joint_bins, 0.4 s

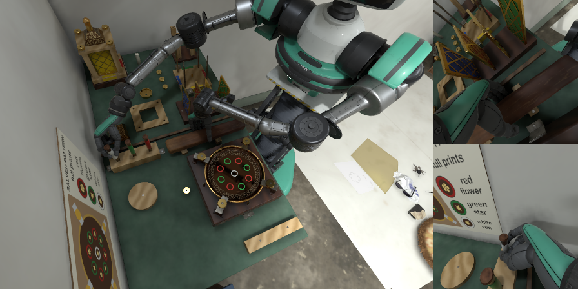R joints 68 43 -71 52 101 -26 27, 720 -286 90, 25 65 -72, 93 -37 -1, 0, tips 18 41 123, 22 61 124, 6 41 109, -10 38 59, -21 38 55. L joints 76 -8 -92 67 79 -74 -39, 397 -157 36, 17 40 -90, 36 83 43, 70, tips 15 -4 125, 21 -90 126, 4 -86 125, -12 -86 122, -28 -84 109. Torso joints 264. Base. Camera 755 188 805, -40 -31 -86, -71 70 8

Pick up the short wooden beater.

128 128 128 128 128 128 128 0 128 128 128 128 128 128 128 128 128 128 128 128 128 128 128 131 123 124 124 125 122 132 159 128 125 128 128 131 128 128 133 128 128 133 128 128 132 128 128 128 128 128
